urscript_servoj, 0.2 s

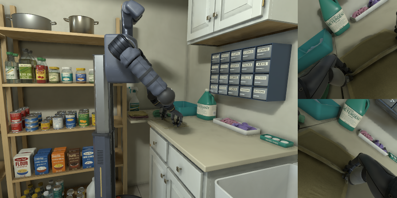R joints 44 -2 -99 82 8 -63 80, 375 189 922, -4 10 -99, 90 44 1, 1, tips 16 37 125, 22 53 126, 4 52 125, -13 47 122, -28 49 110. L joints 50 79 -124 120 -22 -55 138, 283 377 922, 4 -10 -99, -90 -44 1, 1, tips 16 -34 125, 22 -49 125, 4 -50 124, -13 -47 122, -27 -49 109. Torso joints 922. Base. Camera 288 -1078 1286, -9 99 -13, 100 10 1
servoj([0.7643, -0.0410, -1.7273, 1.4316, 0.1437, -1.0979, 1.4030]) # right
rq_move(252) # right
set_thumb([0.016, 0.037, 0.125]) # right
set_index([0.022, 0.053, 0.126]) # right
set_middle([0.004, 0.052, 0.125]) # right
set_ring([-0.013, 0.047, 0.122]) # right
set_little([-0.028, 0.049, 0.110]) # right
servoj([0.8692, 1.3744, -2.1647, 2.0983, -0.3799, -0.9593, 2.4024]) # left
rq_move(252) # left
set_thumb([0.016, -0.034, 0.125]) # left
set_index([0.022, -0.049, 0.125]) # left
set_middle([0.004, -0.050, 0.124]) # left
set_ring([-0.013, -0.047, 0.122]) # left
set_little([-0.027, -0.049, 0.109]) # left
set_torso([0.922])
set_base([0.000, 0.000, 0.0000])

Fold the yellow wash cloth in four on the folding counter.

servoj([0.7369, -0.0273, -1.6631, 1.4603, 0.1409, -1.1283, 1.3461]) # right
rq_move(255) # right
set_thumb([0.016, 0.055, 0.119]) # right
set_index([0.021, 0.042, 0.122]) # right
set_middle([0.004, 0.048, 0.123]) # right
set_ring([-0.013, 0.048, 0.122]) # right
set_little([-0.028, 0.050, 0.110]) # right
servoj([0.8949, 1.4057, -2.1596, 2.1240, -0.3595, -0.9414, 2.3613]) # left
rq_move(255) # left
set_thumb([0.016, -0.052, 0.118]) # left
set_index([0.020, -0.040, 0.121]) # left
set_middle([0.004, -0.047, 0.123]) # left
set_little([-0.028, -0.050, 0.109]) # left
set_base([0.000, 0.000, -0.0001])
